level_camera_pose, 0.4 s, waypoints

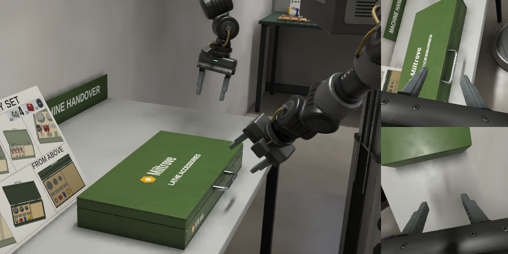R 79 453 1664, -17 98 -8, -94 -14 32, 65. L 149 484 1226, -46 67 59, 69 68 -24, 65. Base. Camera 632, 1 32 95, 100 -4 0
R520613666483598492406486532065 L537621556454567559569568476065 B500500500

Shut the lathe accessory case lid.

done
